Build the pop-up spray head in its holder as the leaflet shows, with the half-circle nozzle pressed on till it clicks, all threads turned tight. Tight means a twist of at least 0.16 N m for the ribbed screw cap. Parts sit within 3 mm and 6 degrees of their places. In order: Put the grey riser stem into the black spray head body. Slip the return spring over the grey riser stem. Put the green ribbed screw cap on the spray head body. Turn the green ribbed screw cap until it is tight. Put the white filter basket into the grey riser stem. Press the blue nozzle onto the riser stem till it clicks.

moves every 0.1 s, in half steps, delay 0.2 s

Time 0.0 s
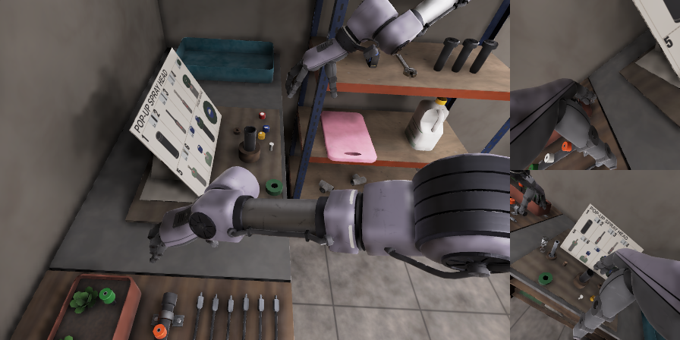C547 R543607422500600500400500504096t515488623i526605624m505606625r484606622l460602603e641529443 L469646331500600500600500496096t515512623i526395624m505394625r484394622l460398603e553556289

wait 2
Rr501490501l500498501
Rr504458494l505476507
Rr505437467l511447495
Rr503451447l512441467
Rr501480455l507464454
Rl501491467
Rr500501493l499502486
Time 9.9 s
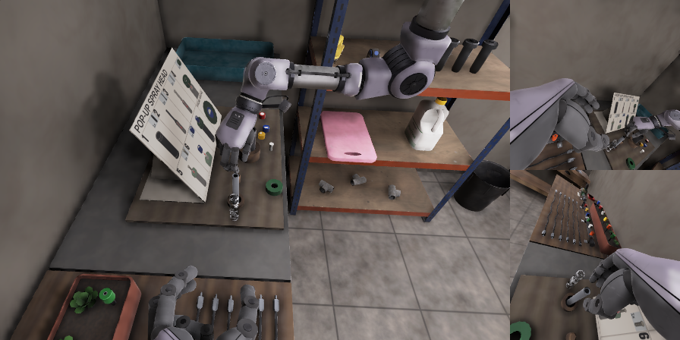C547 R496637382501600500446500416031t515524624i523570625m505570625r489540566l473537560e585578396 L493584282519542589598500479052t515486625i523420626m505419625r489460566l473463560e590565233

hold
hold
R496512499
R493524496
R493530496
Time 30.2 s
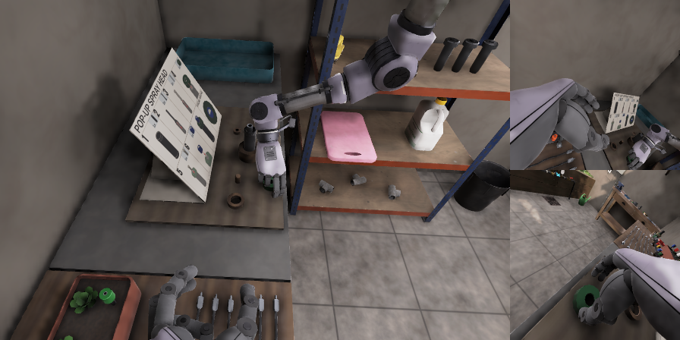C547 R522669395499600503522503402062t516508624i524586625m505586625r489540566l473537560e579577403 L493584282519542589598500479052t515486625i523420626m505419625r489460566l473463560e590565233

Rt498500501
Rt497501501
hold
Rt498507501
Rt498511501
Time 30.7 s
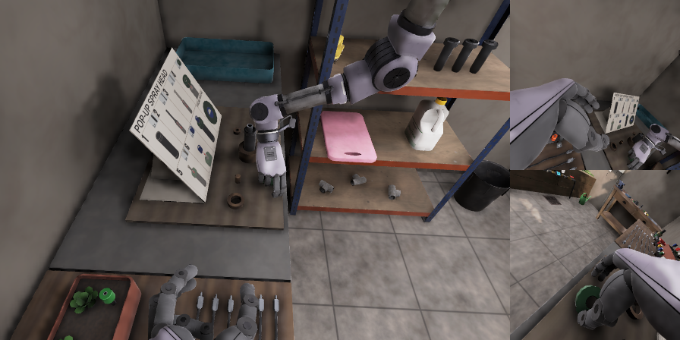C547 R522670396499600504522504403071t515500624i524586625m505586625r489540566l473537560e578577403 L493584282519542589598500479052t515486625i523420626m505419625r489460566l473463560e589565233

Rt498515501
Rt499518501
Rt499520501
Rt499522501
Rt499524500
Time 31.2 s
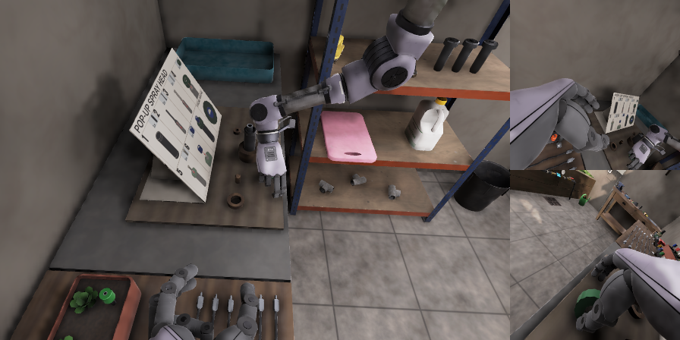C547 R522671396500600503522503403074t514497624i524586625m505586625r489540566l473537560e578577403 L493584282519542589598500479052t515486625i523420626m505419625r489460566l473463560e590565233

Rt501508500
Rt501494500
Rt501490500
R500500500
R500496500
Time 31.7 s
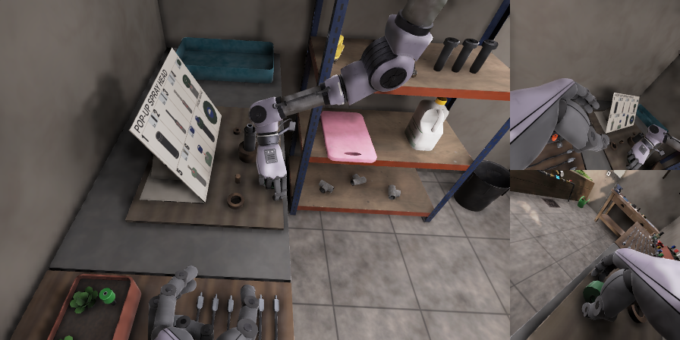C547 R523672394500600500522500403057t514513625i524586625m505586625r489540566l473537560e577577403 L493584282519542589598500479052t515486625i523420626m505419625r489460566l473463560e590565233

R500490500
R501482499
R500476497
R499474496
R499476493
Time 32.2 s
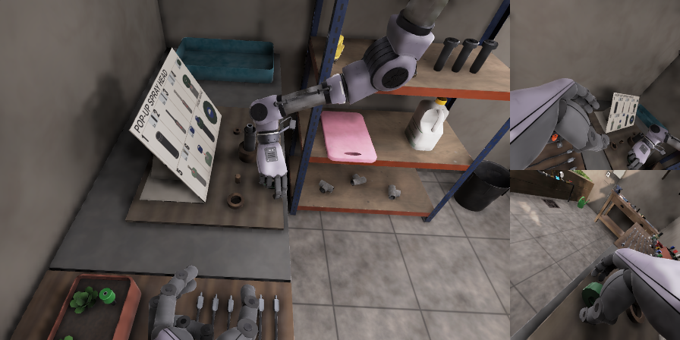C547 R523669394500600500522500403062t515508624i524586625m505586625r489540566l473537560e580577404 L493584282519542589598500479052t515486625i523420626m505419625r489460566l473463560e590565233

R499480490
R499486487
R499490484
R499494484
R499494484
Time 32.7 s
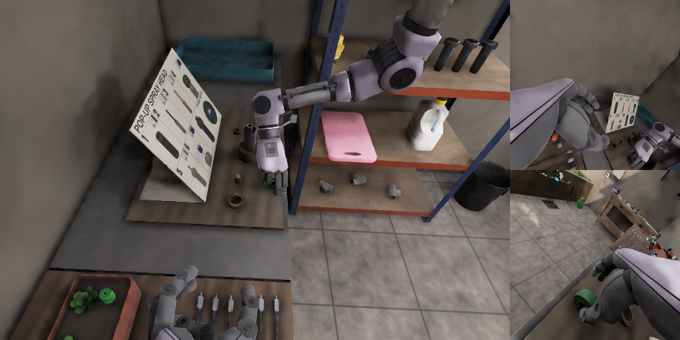C547 R522664392500600500522500402062t515508624i524586625m505586625r489540566l473537560e582577403 L493584282519542589598500479052t515486625i523420626m505419625r489460566l473463560e590565233

R499494484
R499496484
R499498484
R497498483
R497498483
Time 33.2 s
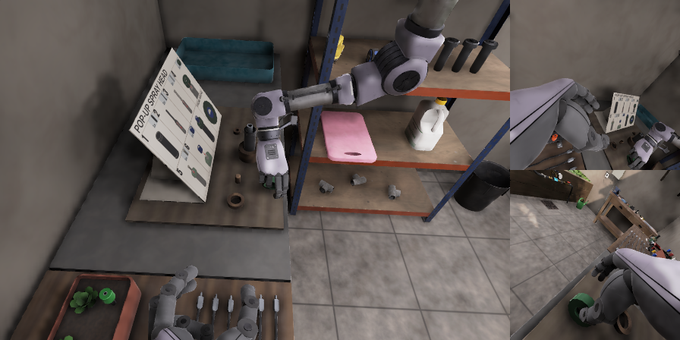C547 R522662387500600500522500403062t515508624i524586625m505586625r489540566l473537560e583577400 L493584282519542589598500479052t515486625i523420626m505419625r489460566l473463560e590565233

R499500484
R499502484
hold
R496500504
R494498517
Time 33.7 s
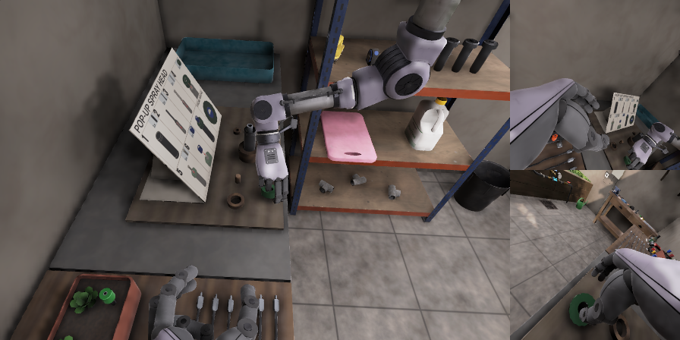C547 R522662383500600500522500403062t515508624i524586625m505586625r489540566l473537560e583578397 L493584282519542589598500479052t515486625i523420626m505419625r489460566l473463560e590565233

R493498521
R494500520
R494502520
R493502518
R494502511
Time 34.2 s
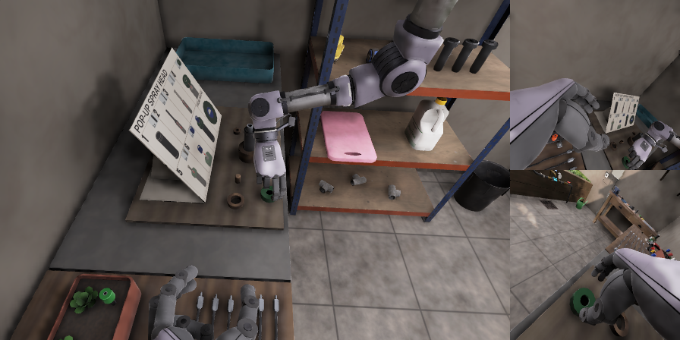C547 R520662387500600500522500402062t515508624i524586625m505586625r489540566l473537560e582577399 L493584282519542589598500479052t515486625i523420626m505419625r489460566l473463560e590565233

R497502506
hold
R500500503
hold
hold
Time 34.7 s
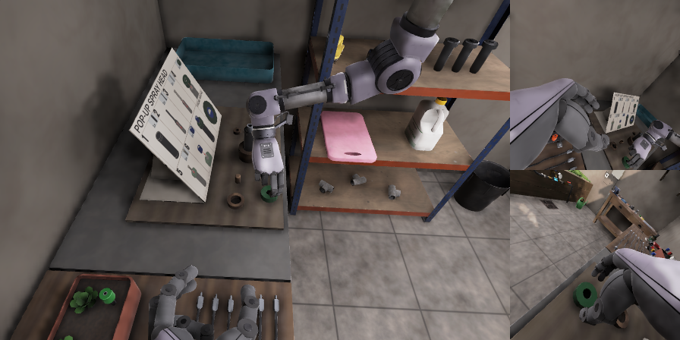C547 R519662389500600500522500403062t515508624i524586625m505586625r489540566l473537560e580577401 L493584282519542589598500479052t515486625i523420626m505419625r489460566l473463560e590565233

hold
R499512496
R499524493
R499530490
R500532492
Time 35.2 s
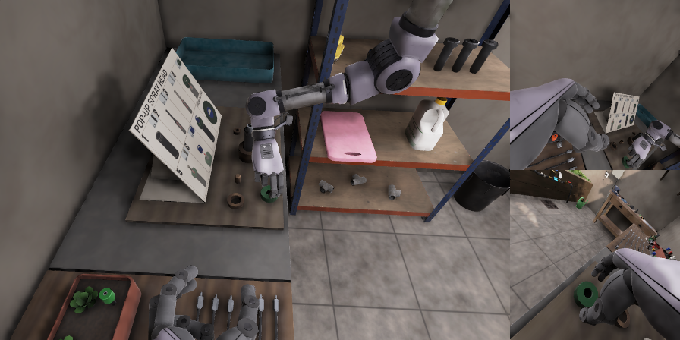C547 R519664389500600500522500402062t515508624i524586625m505586625r489540566l473537560e579577401 L493584282519542589598500479052t515486625i523420626m505419625r489460566l473463560e590565233

R500530494
R500526497
R499514499
hold
hold
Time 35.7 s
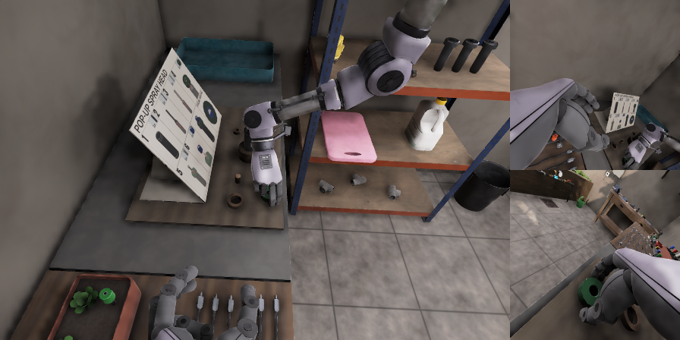C547 R519672388500600500522500403062t515508624i524586625m505586625r489540566l473537560e573577399 L493584282519542589598500479052t515486625i523420626m505419625r489460566l473463560e590565233

Rt500502500i500499500m500498500
Rt500506500i500495500m500495500
Rm500495500
Rt500505500i500495500m500495500
Rt500504500i500495500m500495500
Rt500504500i500495500m500495500
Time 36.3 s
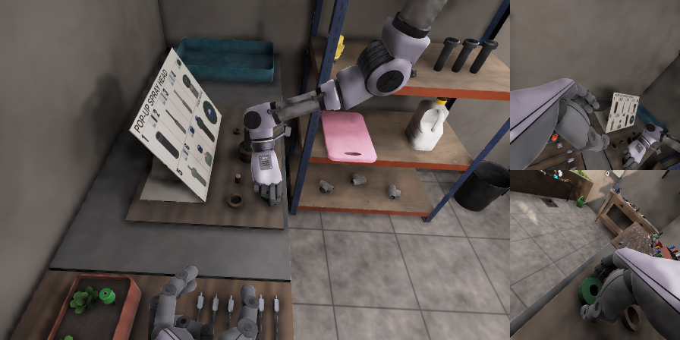C547 R519672388500600500522500403051t515514624i524581625m505580625r489540566l473537560e574577399 L493584282519542589598500479052t515486625i523420626m505419625r489460566l473463560e590565233

Rt500499500i500495500m500499500
Rt500501500i500499500
Rt501517497i499493499m500493498r500500499l500500499
Rt503534492i499486497m500485496r500500497l500500497
R500498500t504542486i498479495m500480493
R499484501m500479493r500500497l500500497
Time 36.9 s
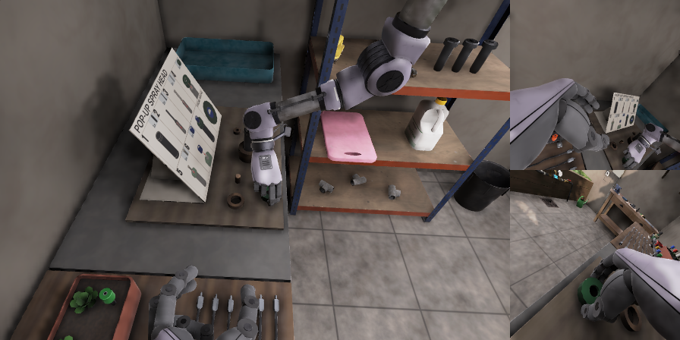C547 R519672388500600500522500403045t514517624i523576626m505577625r489540565l473537559e574577399 L493584282519542589598500479052t515486625i523420626m505419625r489460566l473463560e590565233

R499468507500496500500t505541485i498477494m500477492r500500497
R491452523500490500500l500500498
R481438538500482500500r500500497l500500498
R473432555500476500500
R470434564499472499500m500477493r500501497l500501498
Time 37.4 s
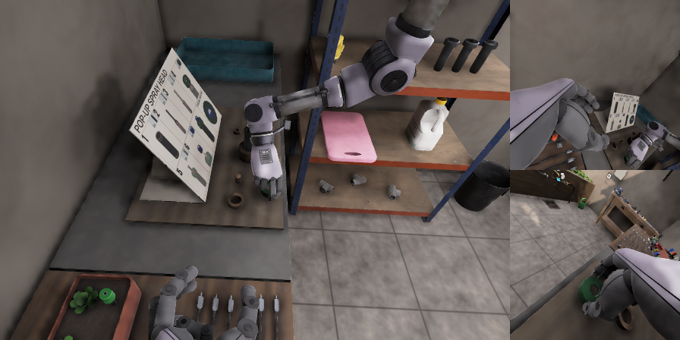C547 R518664391500600500527500404043t514518624i523576625m505577625r489540561l473537555e576577402 L493584281519542589598500479052t515486625i523420626m505419625r489460566l473463560e590565233

R467434572499470499500
R466436573500470500500
R467442569500472500500t506541485r500501498l500501499
R470446564500474500500
R476458552500482500500
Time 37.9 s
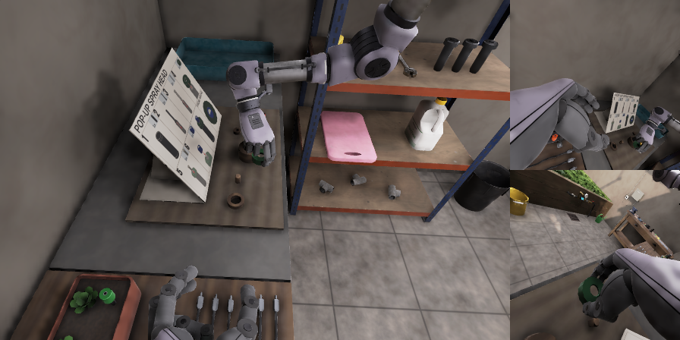C547 R510646408499600500551500414043t514518624i523576625m505577625r488542557l473538552e567573414 L493584282519542589598500479052t515486625i523420626m505419625r489460566l473463560e590565233

R483468540500488500500r500501500l500501499
R491484520
R496494507
R499500501501500499500
R500500500
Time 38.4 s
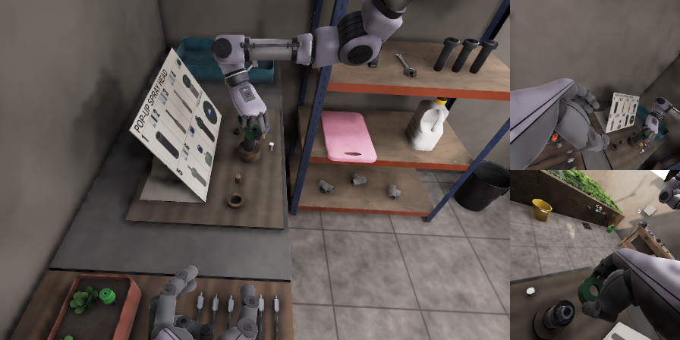C547 R505637419499600500561500421043t515518624i523576625m505576625r488543556l472540551e562570418 L493584282519542589598500479052t515486625i523420626m505419625r489460566l473463560e590565233

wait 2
R500500500
hold
R500500503
R497500517
R494500531
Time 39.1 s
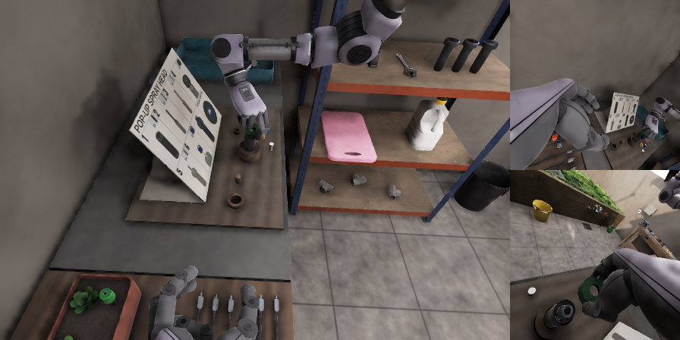C547 R505637419500600500561500421043t515518624i523576625m505577625r488543556l472540551e562570418 L493584282519542589598500479052t515486625i523420626m505419625r489460566l473463560e590565233

R493498541
R494500542
R494502537
R496506527
R497512514
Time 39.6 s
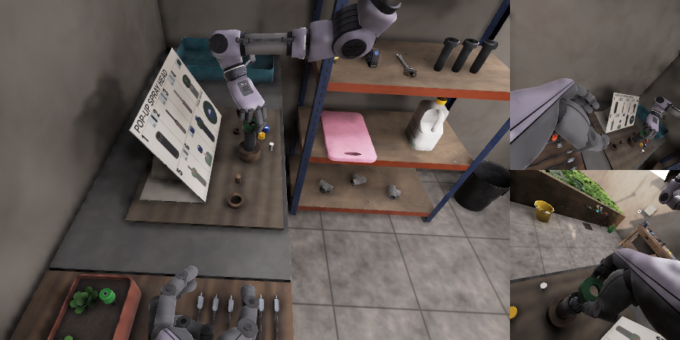C547 R504638428500600500561500421043t515518624i523576625m505576625r488543556l472540551e558567423 L493584282519542589598500479052t515486625i523420626m505419625r489460566l473463560e590565233

R499516504
R500518500
R500518500
R500516500
R500518500
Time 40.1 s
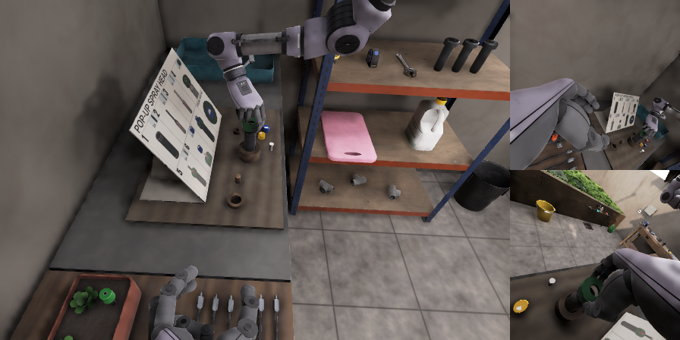C547 R504641431500600500561500421043t515518624i523576625m505576625r488543556l472540551e555566422 L493584282519542589598500479052t515486625i523420626m505419625r489460566l473463560e590565233

R500518500
R500516500
R501514499
hold
hold
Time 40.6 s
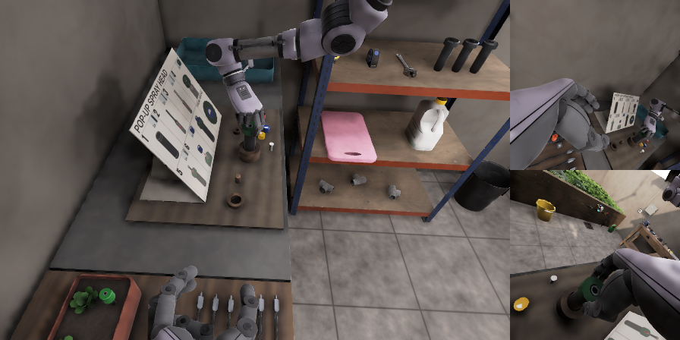C547 R503644431500600500561500421043t515518624i523576625m505576625r488543556l472540551e553565421 L493584282519542589598500479052t515486625i523420626m505419625r489460566l473463560e590565233

R503514497500524500500
R503514497500552500500
R506514500501584501500
R506514500501606501500
R507514499500616500500
